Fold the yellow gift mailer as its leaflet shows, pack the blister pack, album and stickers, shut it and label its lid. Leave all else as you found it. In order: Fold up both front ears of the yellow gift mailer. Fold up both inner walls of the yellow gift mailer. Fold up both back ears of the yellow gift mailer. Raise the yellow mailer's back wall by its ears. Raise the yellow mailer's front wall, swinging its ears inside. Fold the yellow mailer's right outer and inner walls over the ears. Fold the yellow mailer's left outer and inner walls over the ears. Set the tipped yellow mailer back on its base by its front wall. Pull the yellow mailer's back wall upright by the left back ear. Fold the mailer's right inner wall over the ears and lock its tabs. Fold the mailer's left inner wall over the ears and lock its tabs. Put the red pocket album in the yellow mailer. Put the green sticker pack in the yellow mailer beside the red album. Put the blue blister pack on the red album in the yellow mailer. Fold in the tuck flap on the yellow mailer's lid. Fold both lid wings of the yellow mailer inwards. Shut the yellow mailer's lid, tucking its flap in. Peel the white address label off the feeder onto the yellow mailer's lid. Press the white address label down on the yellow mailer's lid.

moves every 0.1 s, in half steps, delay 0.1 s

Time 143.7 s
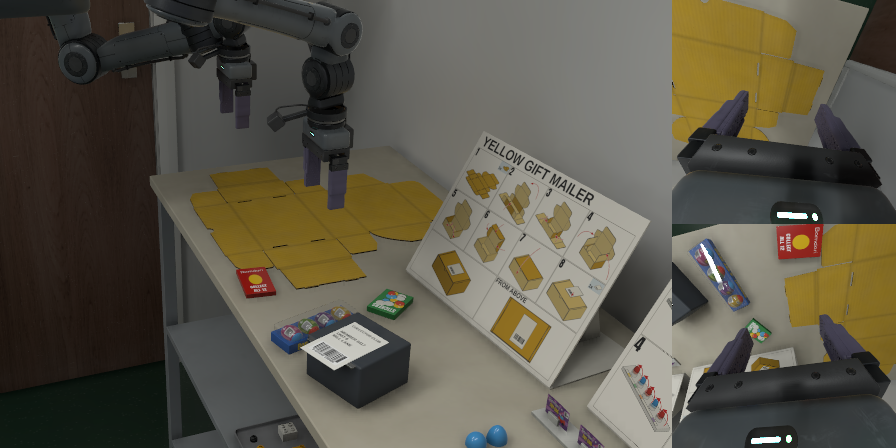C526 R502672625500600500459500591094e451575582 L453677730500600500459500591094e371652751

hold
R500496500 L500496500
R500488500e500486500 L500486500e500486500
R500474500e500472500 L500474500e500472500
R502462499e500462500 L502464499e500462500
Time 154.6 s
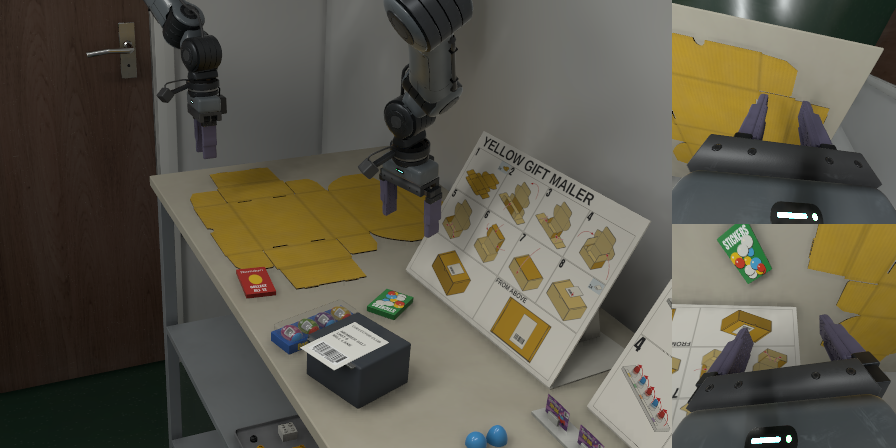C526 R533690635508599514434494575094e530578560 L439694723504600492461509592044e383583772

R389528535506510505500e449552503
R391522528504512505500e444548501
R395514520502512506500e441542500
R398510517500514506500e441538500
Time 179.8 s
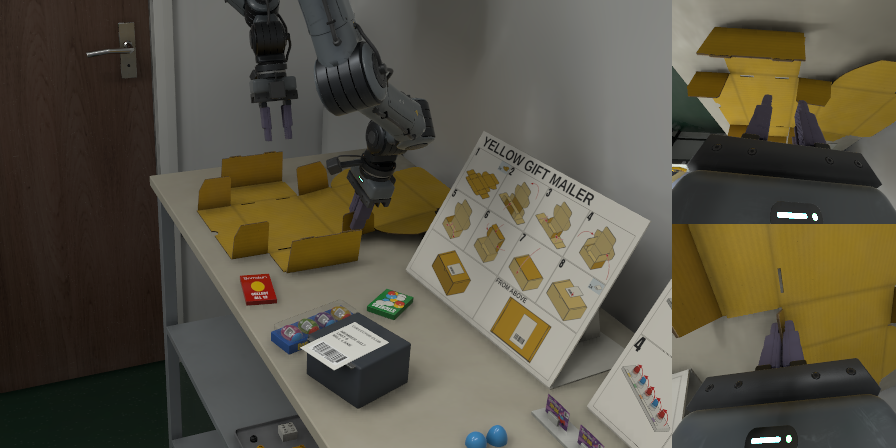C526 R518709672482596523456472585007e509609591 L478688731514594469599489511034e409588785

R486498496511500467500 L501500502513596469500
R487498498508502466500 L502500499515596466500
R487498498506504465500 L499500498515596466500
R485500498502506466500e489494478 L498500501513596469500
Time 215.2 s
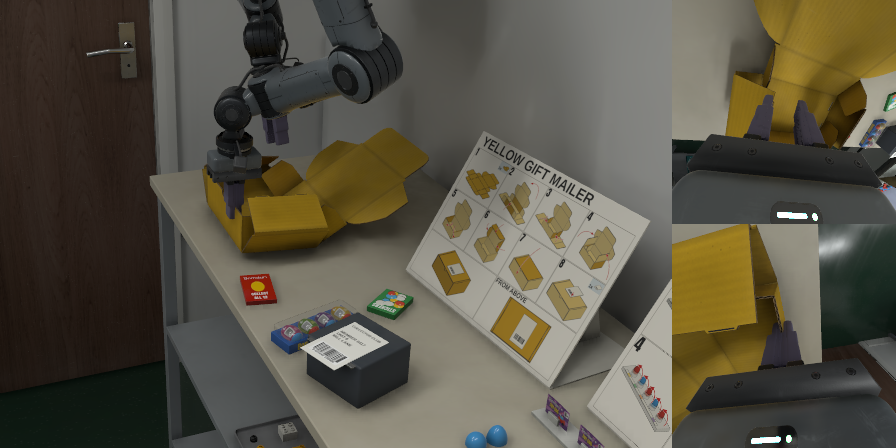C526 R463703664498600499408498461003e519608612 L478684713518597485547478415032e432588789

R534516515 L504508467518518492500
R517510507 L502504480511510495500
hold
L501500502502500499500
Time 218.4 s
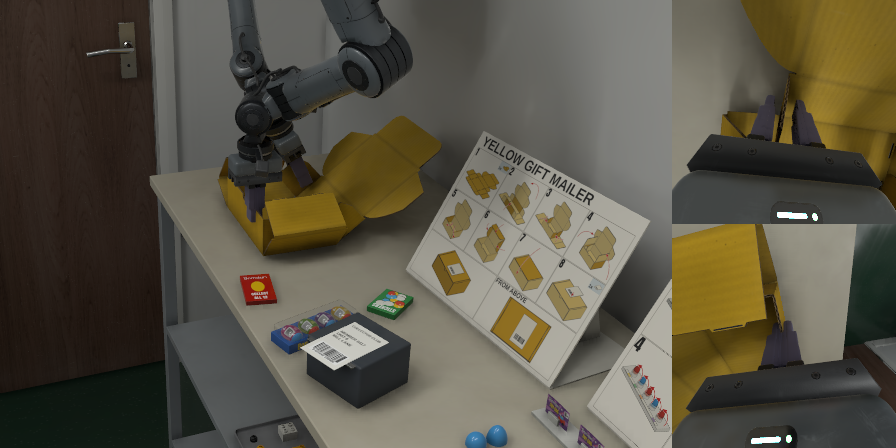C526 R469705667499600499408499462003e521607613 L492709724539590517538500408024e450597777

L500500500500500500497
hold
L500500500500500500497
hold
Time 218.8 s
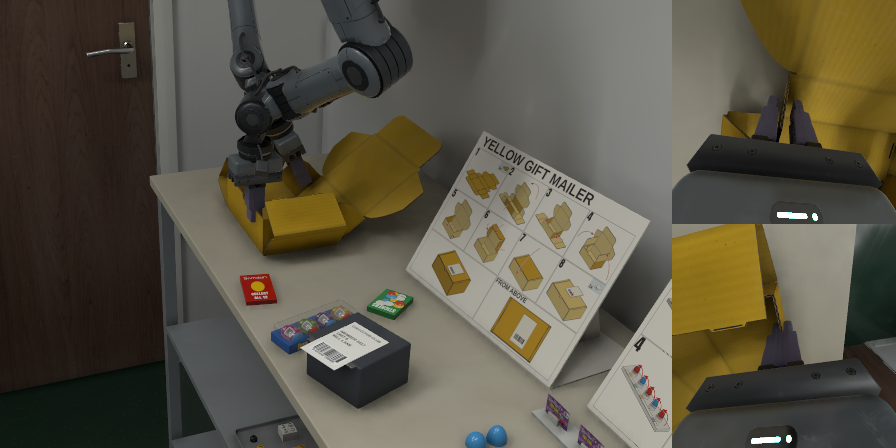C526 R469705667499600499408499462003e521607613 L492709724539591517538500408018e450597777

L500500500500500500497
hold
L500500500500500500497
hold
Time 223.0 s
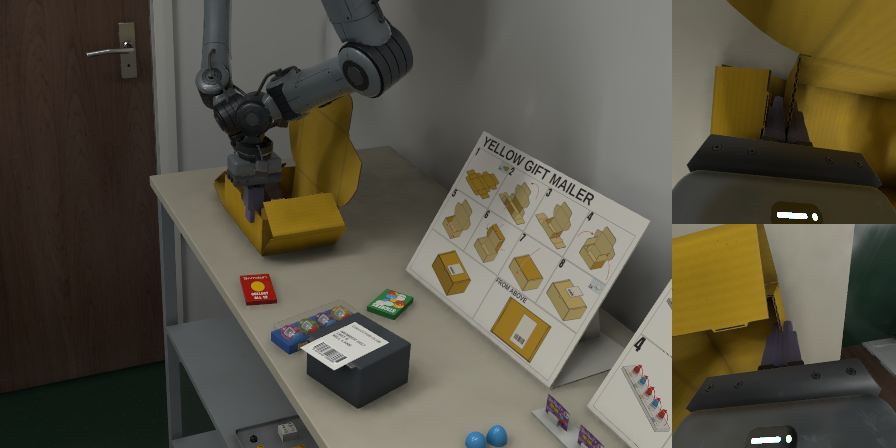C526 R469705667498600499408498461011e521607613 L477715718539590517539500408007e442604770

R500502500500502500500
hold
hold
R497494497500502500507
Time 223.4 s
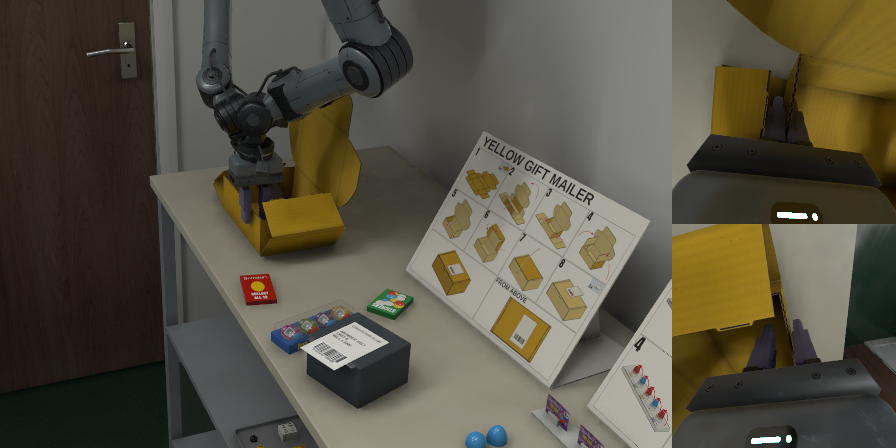C526 R469705667498600499408498462033e521607613 L477715718539591517539500408007e442604770

R494458494504512501500
R493426490508524500506
R498436482507530502500
R505466475508532506506e519482446
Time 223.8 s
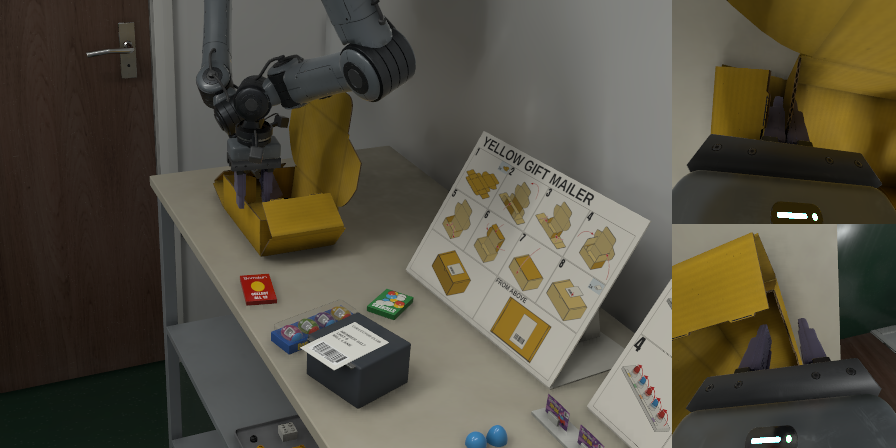C526 R468694665498600504403499476040e521606603 L477715718539591516539500408007e442604770

R510482472509534508500e530472449
R510484472509534510505
R508484472509532510500
R510484472509532508506
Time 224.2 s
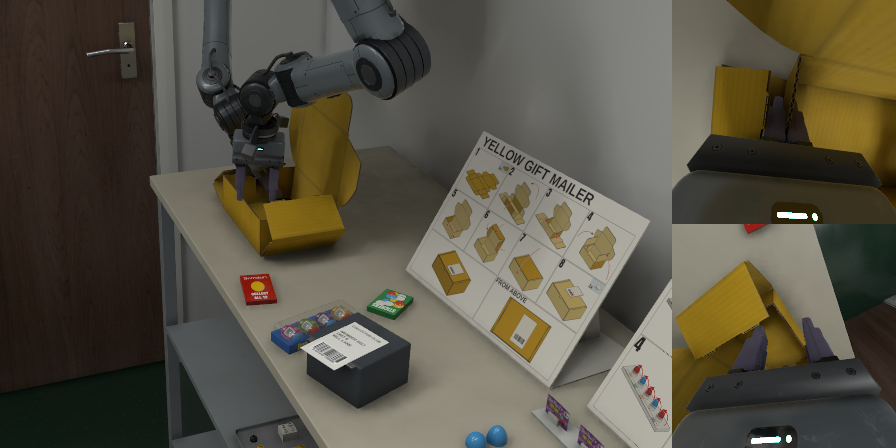C526 R471690659493599512400493501051e527600591 L477715718539591516539500408007e442604770

R513484473509532508500
R513486473509532510505
R518488478510530512500
R524492482511528515506e512464450
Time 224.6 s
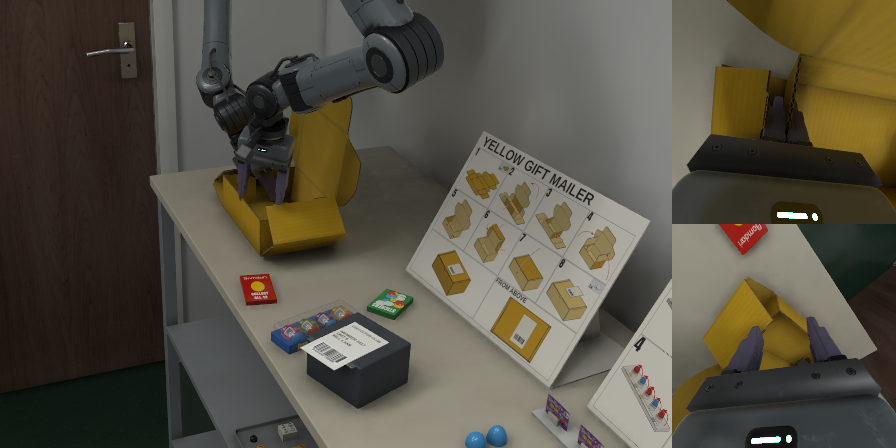C526 R474687654490597520404485524062e529593579 L477715718539591516539500408007e442604770

R529494487511528515500e508464453
R531494486511530515505e502466453
R529494485511530515500
R529494485511528515506
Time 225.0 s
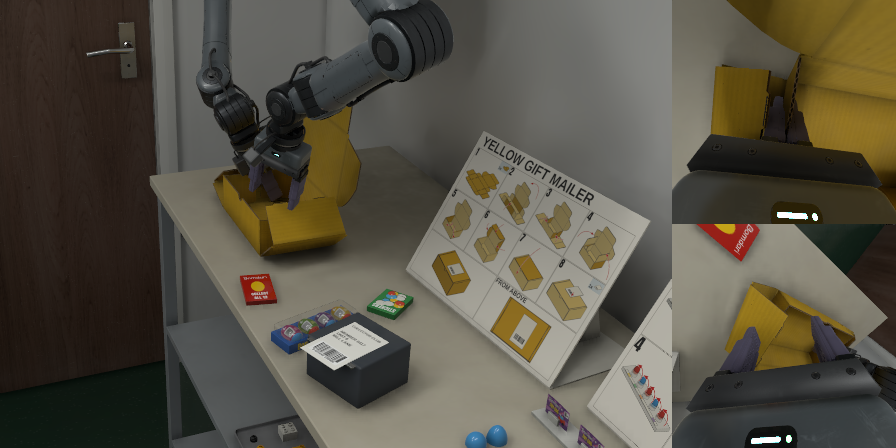C526 R482685650484593533416470545078e530586568 L477715718539591516539500408007e442604770

R527494485512528517500
R529494487512528517504
R531498490510528518500
R530500497508528518504
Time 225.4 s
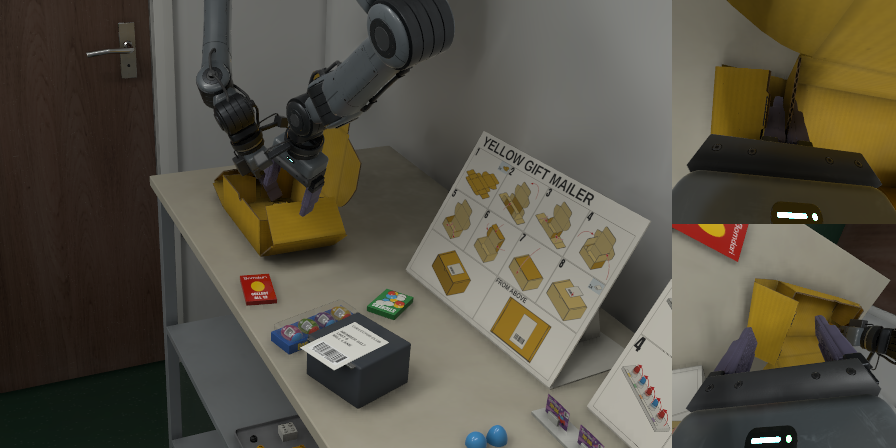C526 R489684648480588544432455559087e529579561 L477715718539591516539500408007e442604770

R530502503508526520500
R529504506509524522504
R530506508509524522500
R530506508509524522504
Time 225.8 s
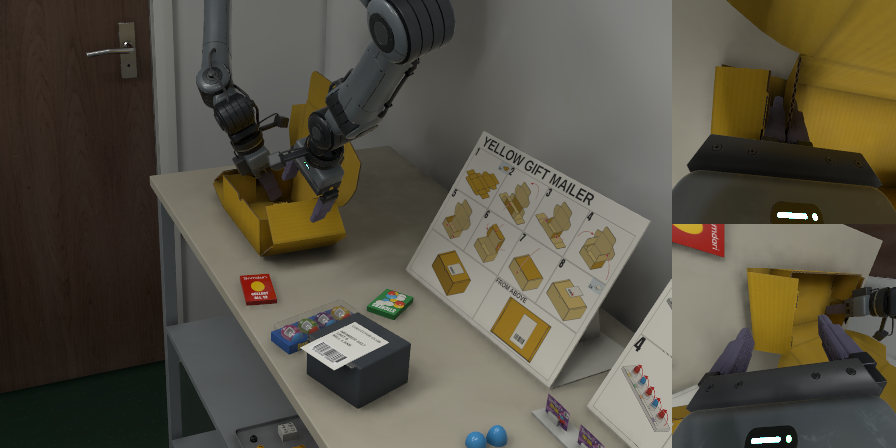C526 R495685650476582552450443566091e529578559 L477715718539591516539500408007e442604770

R532504507509524522500
R530504508509522522500
R518502505506514513500
hold
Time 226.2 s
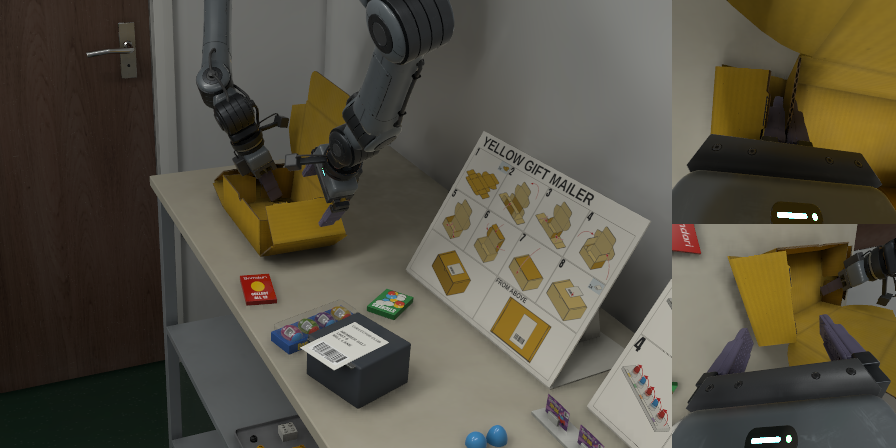C526 R500685652473574561470433568094e528578558 L477715718539591516539500408007e441604770

hold
R499500498500500500500
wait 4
R497528503503500501500e503518518
R494556508508500504500e499536532
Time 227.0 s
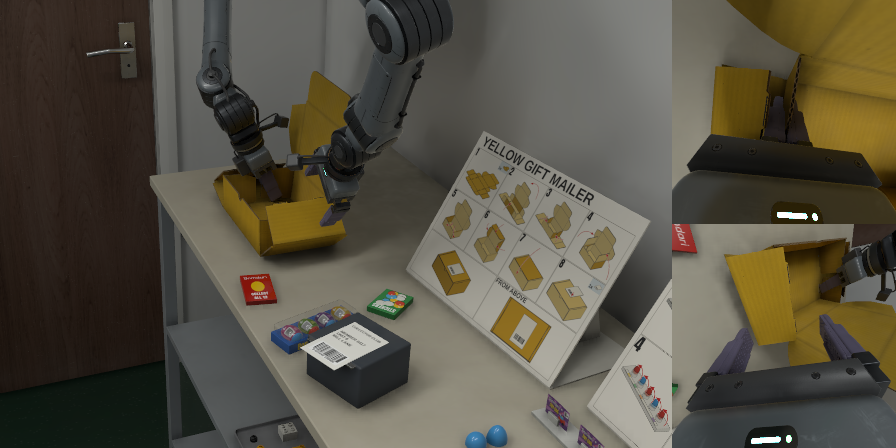C526 R501686652473574562470433568094e528579560 L477715718539591516539500408007e441604770

R493562511509500503500
R493556511507500502500
R490532520500500500500
R485504532493500498500
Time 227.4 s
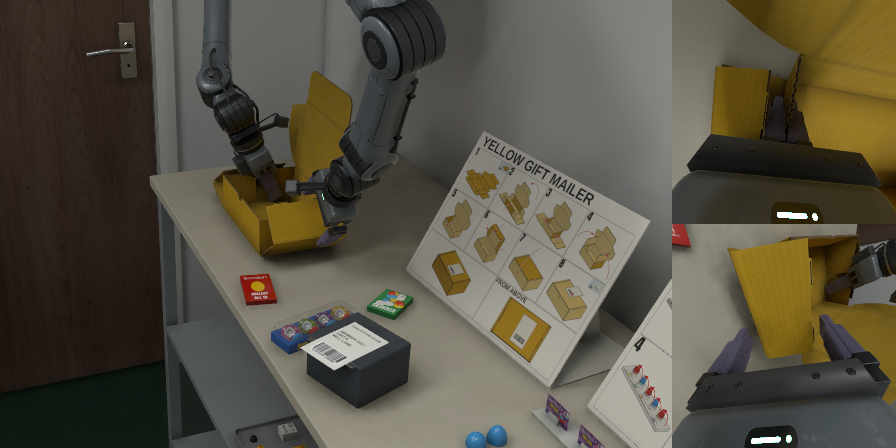C526 R499699655471570565471429564094e526588567 L477715718539591516539500408007e442604770

R484486534488500495500
R483482533488500495500
R482482535491500497500
R482484537492500496500
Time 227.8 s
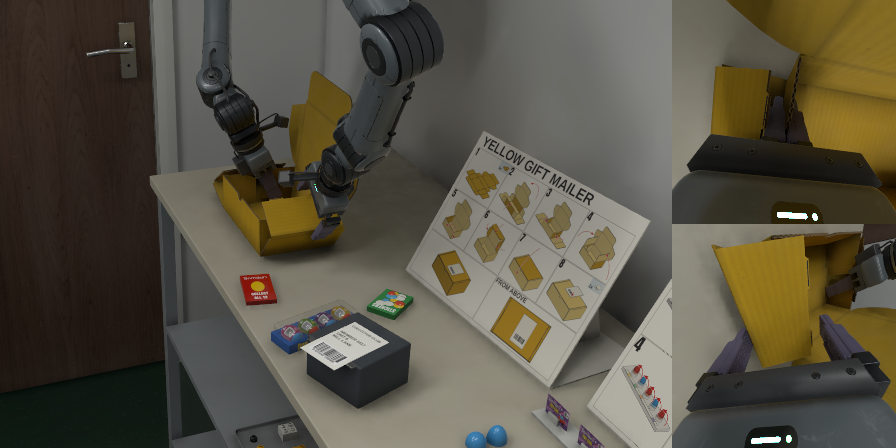C526 R495696663474576559469435570094e527589570 L477715718539591516539500408007e442604770

R483490539495500497500e506512527
R482496537495500497485e505514530
R491504518
R499508496498500501471
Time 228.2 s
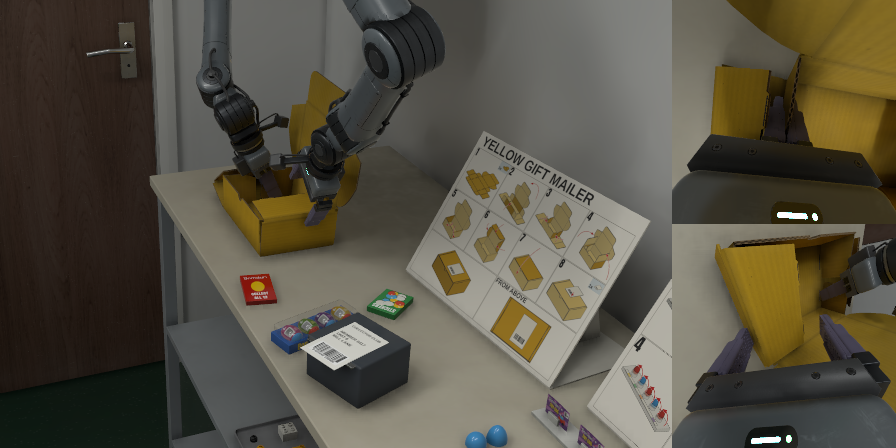C526 R492694670475579557468438572094e528592575 L477715718539591516539500408007e442603770

R503510484
R504510486502500499463
R504510486
R503510489500500500500
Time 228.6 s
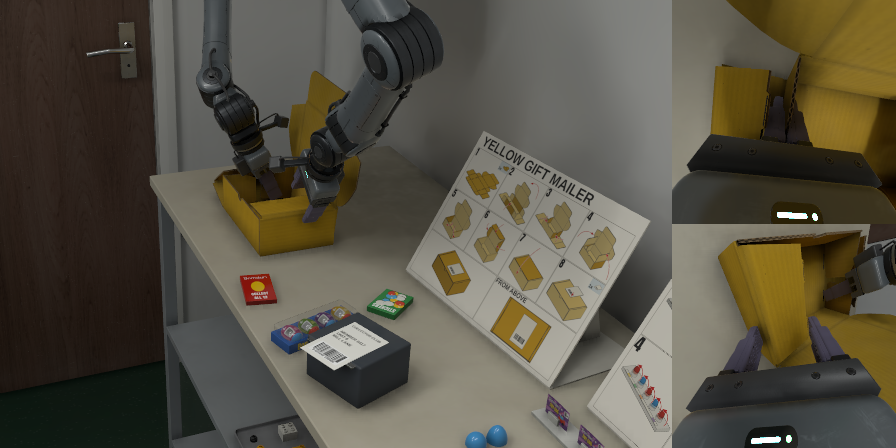C526 R493697667476579556468439572052e527591573 L477715718539591516539500408007e441603770

R501510496491502492500
R497508499483502484500
R494506502479502481500
R496508501478504482500
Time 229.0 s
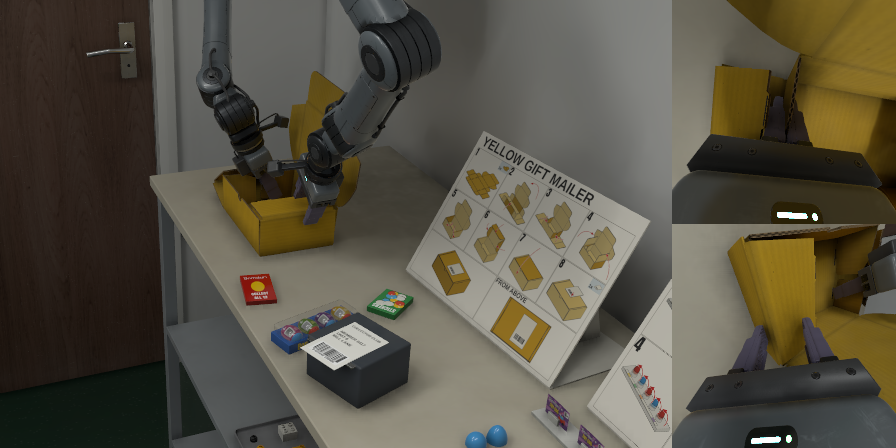C526 R494699667483585550465447577050e527593575 L477715718539591516539500408007e441603770

R494508502478504482500
R496508501479502481500e498518528
R496510501481502479500e496520533
R498512501480504477500e489524533
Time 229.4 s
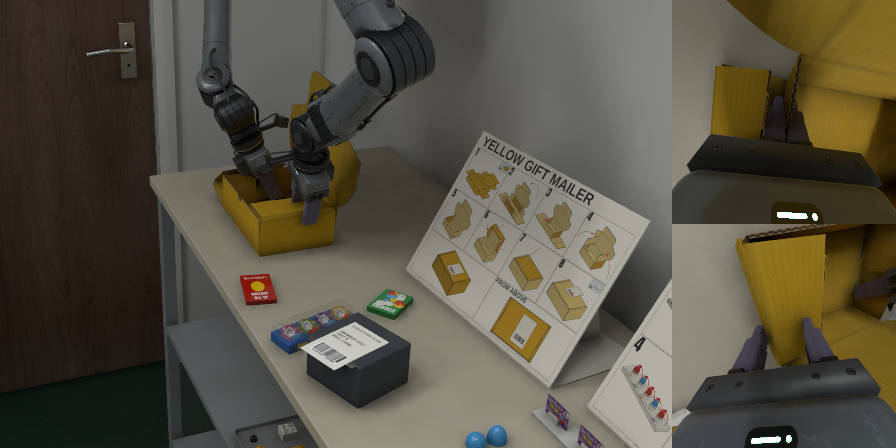C526 R493700667497593536460466585050e525597581 L477715718539591516539500408007e441604770

R496518501483506474500e485528538
R499524503485506471500
R500526500486506469500
R502526499488504468485
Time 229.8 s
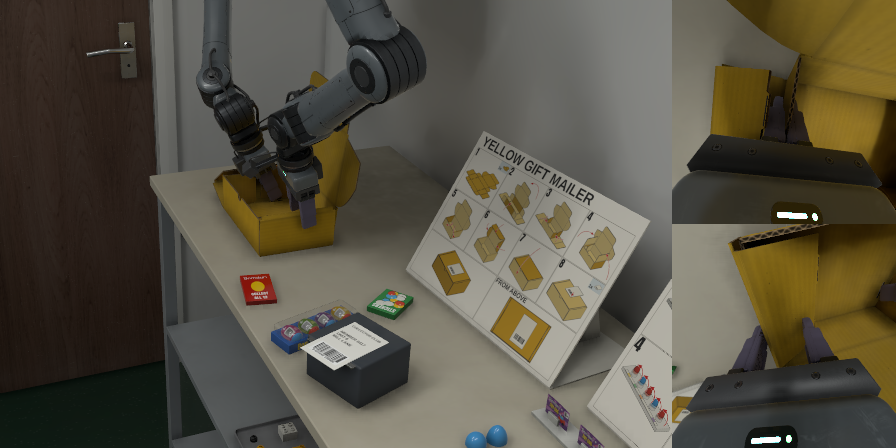C526 R493705667520595522459488590050e522603591 L477715718539591516539500408007e441604770

R506532494490504469500
R513536489492504473490
R519534479485504478476
R520526477478506484500
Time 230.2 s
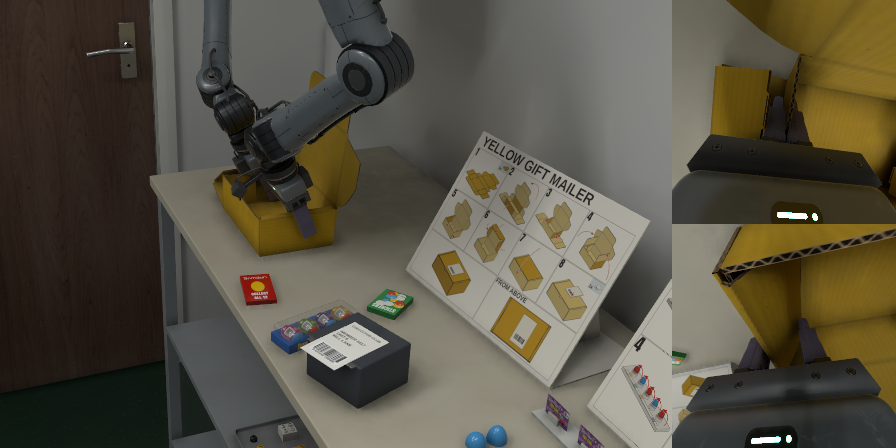C526 R495711666538591516460501592036e518608603 L477715718539591516539500408007e442604770

R511514482485504492500
hold
hold
hold
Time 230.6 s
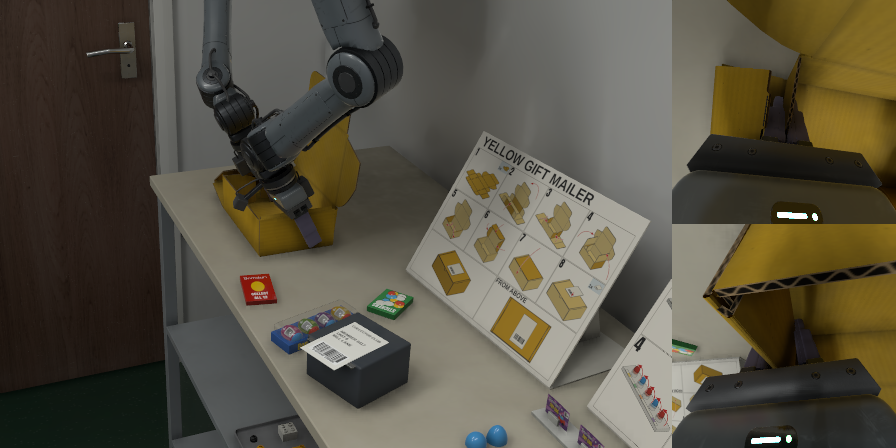C526 R497714664543590507462511592024e516609604 L477715718539591516539500408007e442604770

R501502496
hold
hold
hold
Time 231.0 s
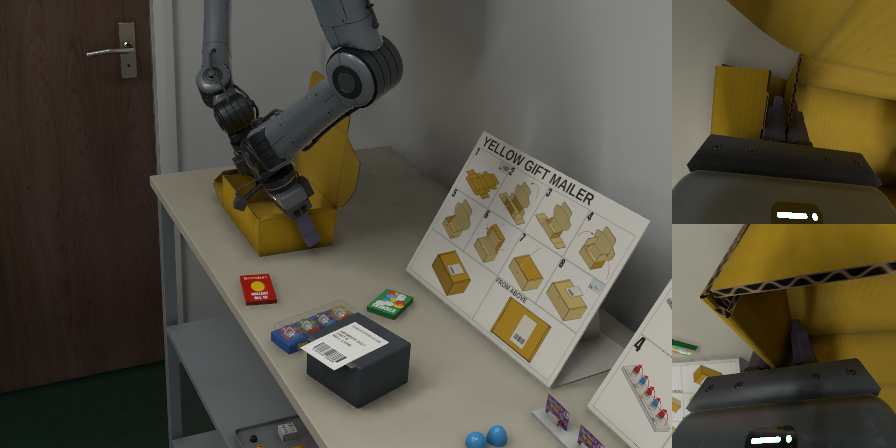C526 R497714664543590507462511592024e516609604 L477715718539591516539500408007e442604770

R501500496497500499497
hold
hold
hold
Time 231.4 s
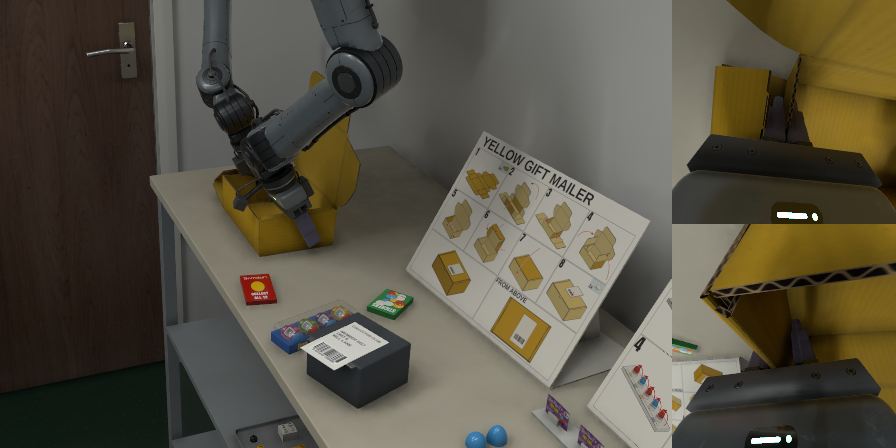C526 R497714663543590506462512592022e516609604 L477715718539591516539500408007e442604770

R499500498500500500497
hold
R499500498500500500497
hold
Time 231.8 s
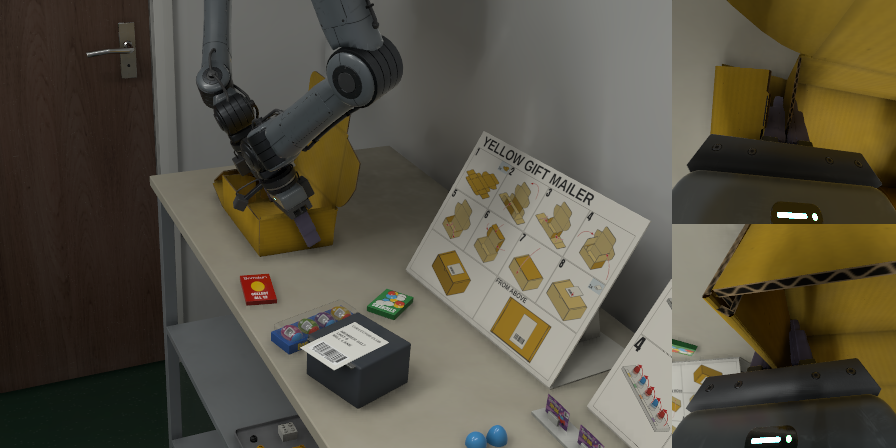C526 R498714663543590507462511592019e517609604 L477715718539591516539500408007e442604770

R499500498497502499500
R499500498497502499497
hold
hold
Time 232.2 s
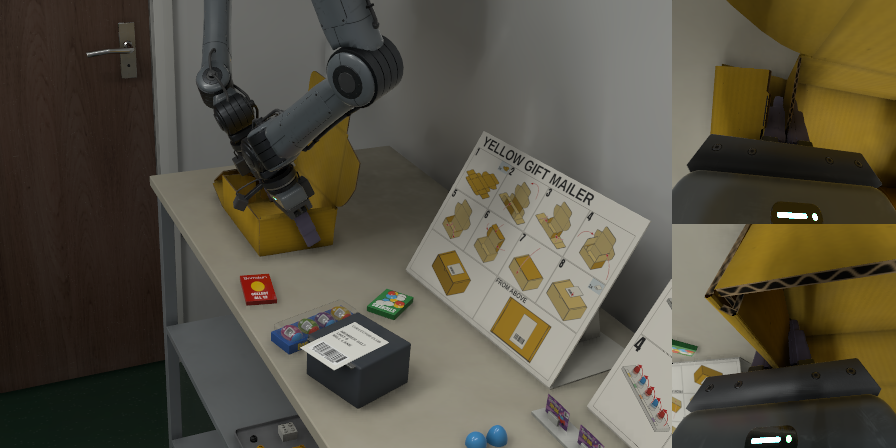C526 R497714663543590508462510592018e517609604 L477715718539591516539500408007e441604770

R501508497
R502516499
R504522499
R506526498
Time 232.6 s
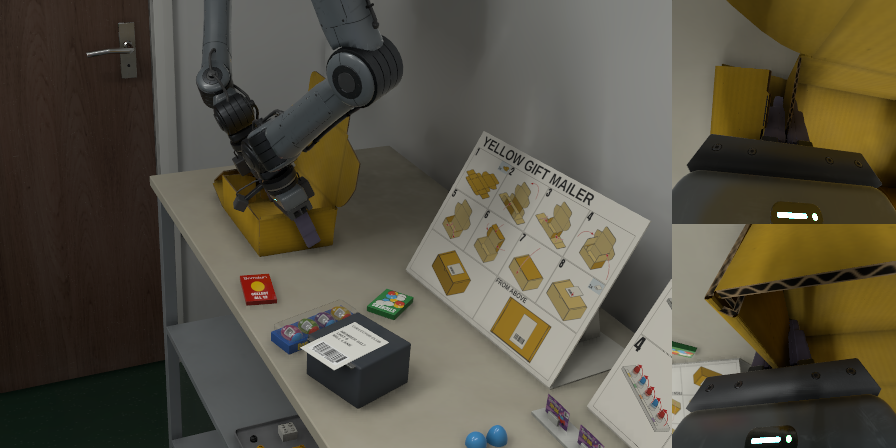C526 R497715663542590508462510592018e516609603 L477716718539591516539500408007e441603770

R508532500
R510536499
R511534501
hold
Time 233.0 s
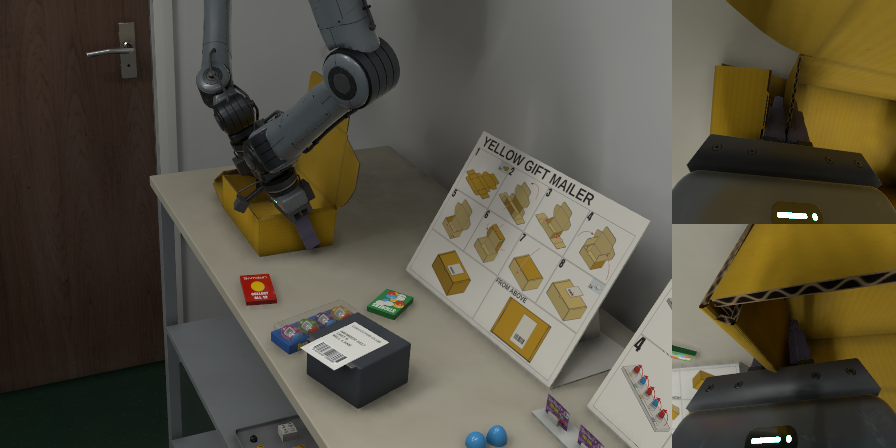C526 R497716663540591507462509592018e515609602 L477716718538591516539500408007e441603770

hold
hold
hold
hold
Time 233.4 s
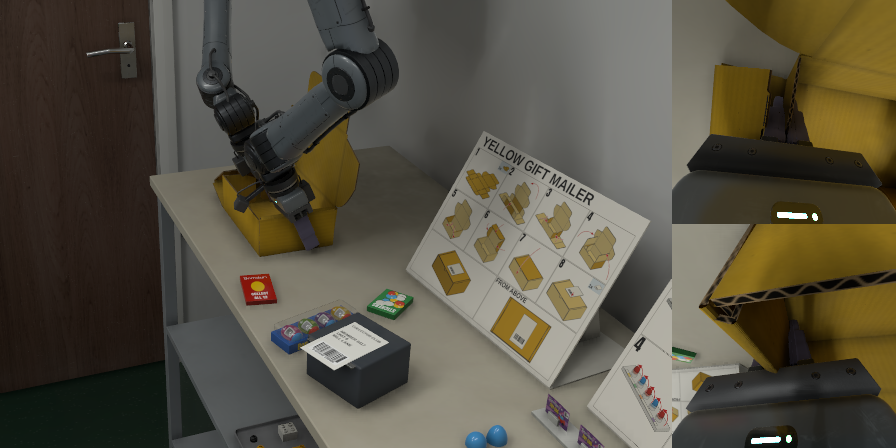C526 R497716663539592507462509592018e515609602 L477716718538591516539500408007e441604770

hold
hold
hold
hold
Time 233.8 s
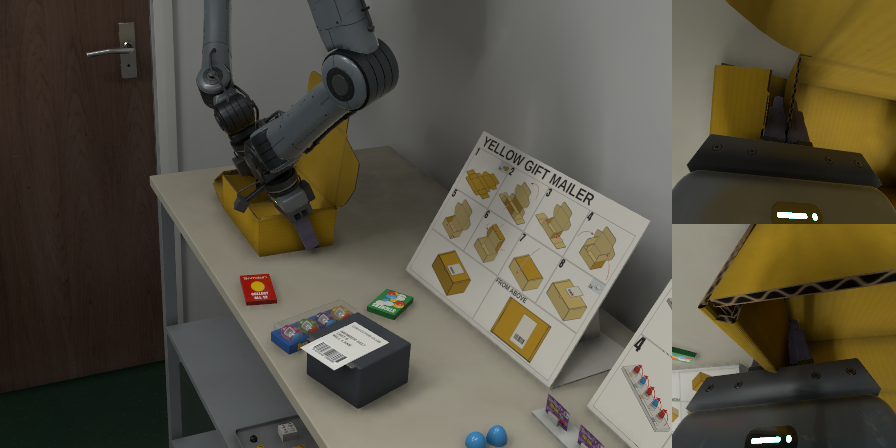C526 R497716663539592507462509592018e515609602 L477716718538591516539500408007e441604770

hold
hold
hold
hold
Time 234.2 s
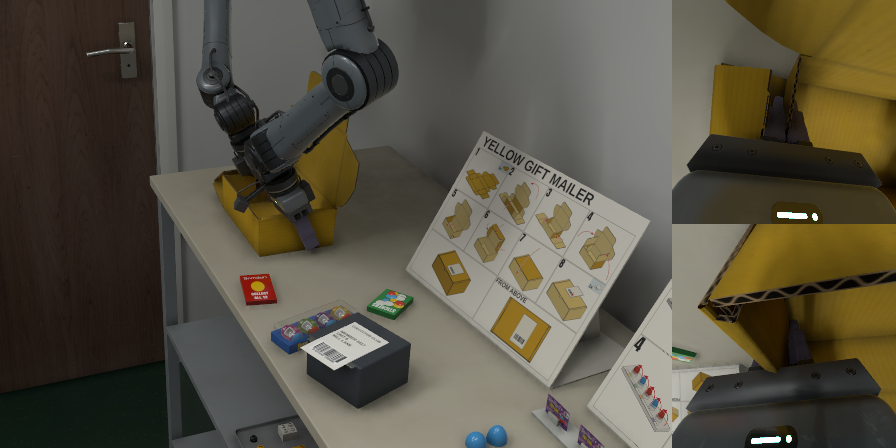C526 R497716663539592507462509592018e514609602 L476716718538591516539500408007e441604770

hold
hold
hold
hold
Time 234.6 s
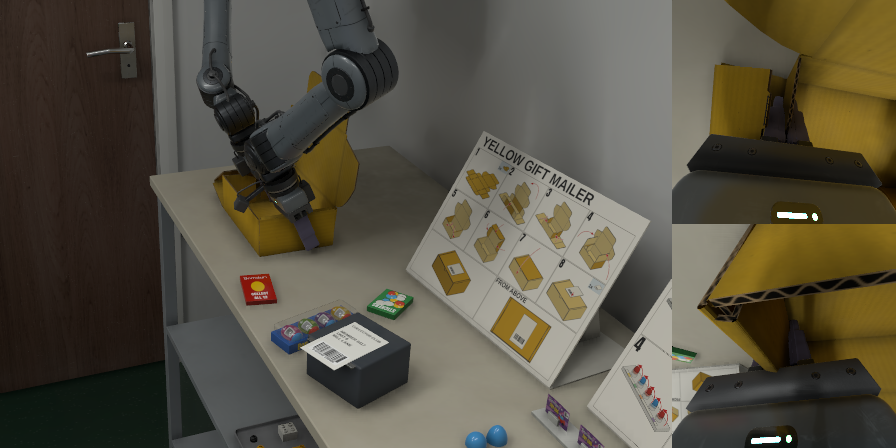C526 R497716663539592507462510592018e514609602 L476716718538591516539500408007e441604770

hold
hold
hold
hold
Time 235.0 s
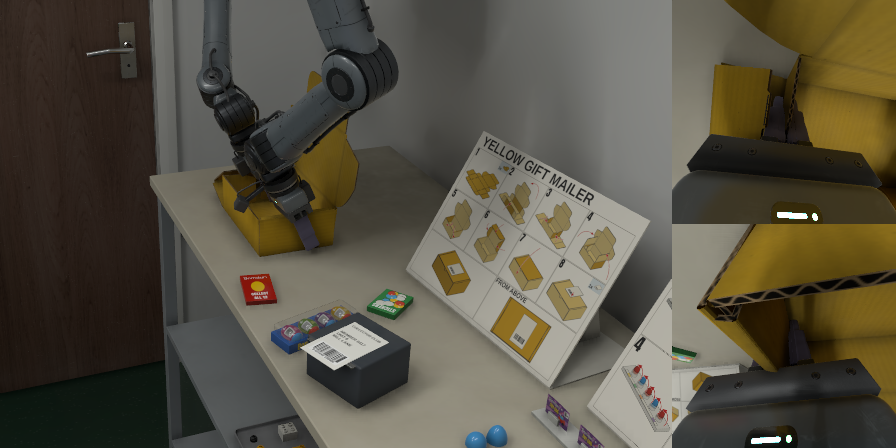C526 R497716663539592507462510592018e514609602 L476716718538591516539500408007e441604770

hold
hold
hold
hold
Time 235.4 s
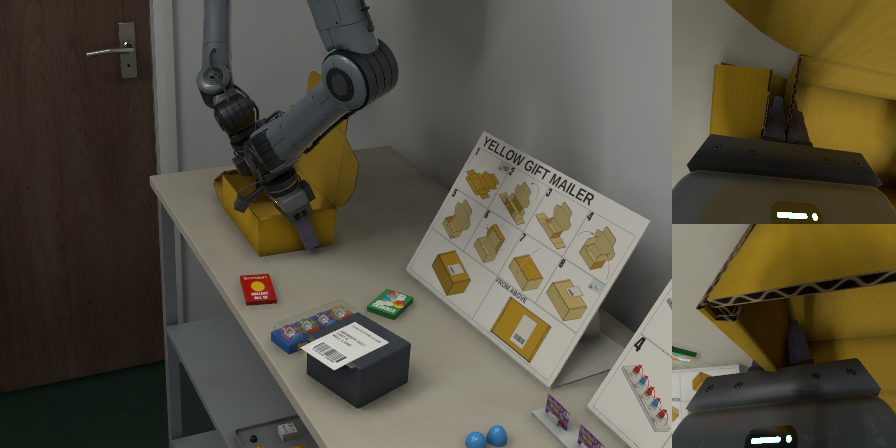C526 R497716663539592506463510592018e514609602 L476716718538591516539500408007e441604770

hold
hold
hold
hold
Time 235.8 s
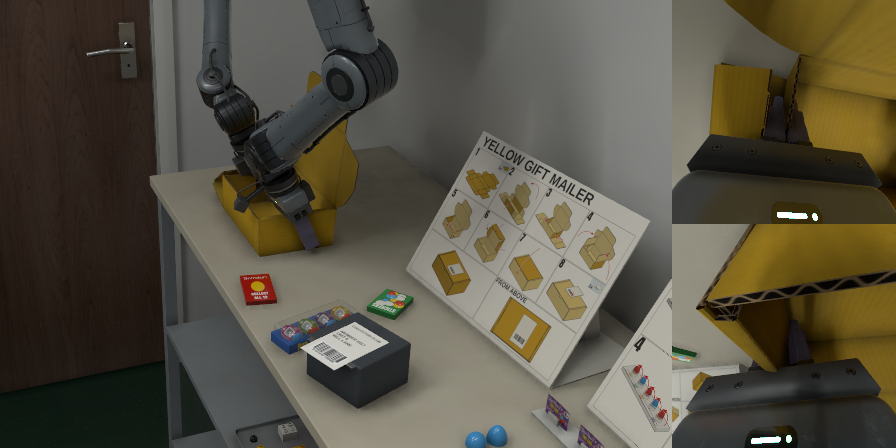C526 R497716663539592506463510592018e514609602 L476716718538591516539500408007e441604770

R513526502500498485500
R516524503502498480500
R516520503504500478500e495506552
R516520503504500478500
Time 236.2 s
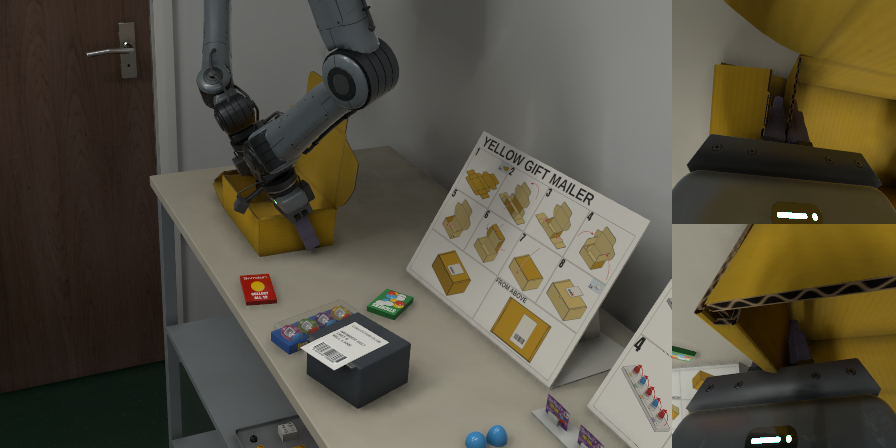C526 R498716663543590508463509592018e516609605 L476716718538591516539500408007e441604770

R513520502502500480500
hold
hold
R511524501500500485507
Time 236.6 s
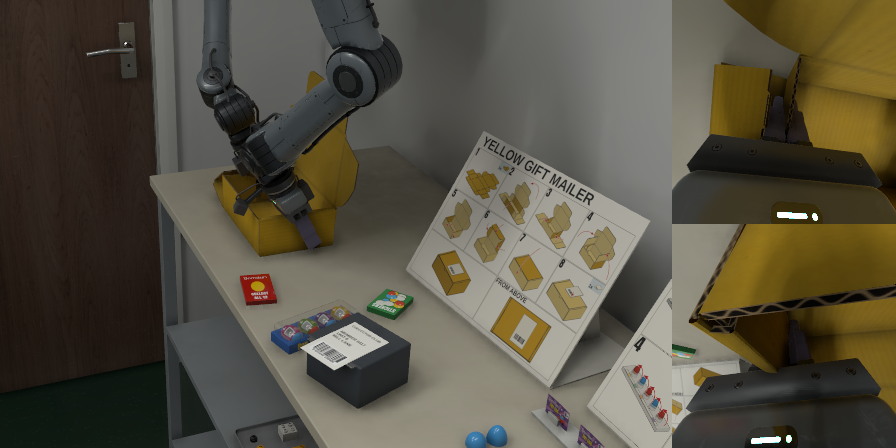C526 R498715664545589509463509592018e516609606 L476716718538591516539500408007e441604770

hold
hold
hold
hold
hold
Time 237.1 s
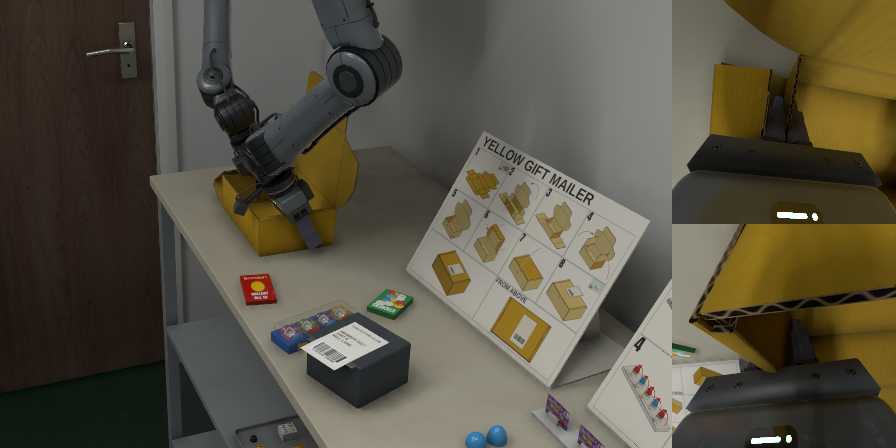C526 R498715664545589509463510592025e516609606 L476716718538591516539500408007e441604770

R508524500500500487503
R506518500502500493500
R502510499504498501500
R500504500505498503500
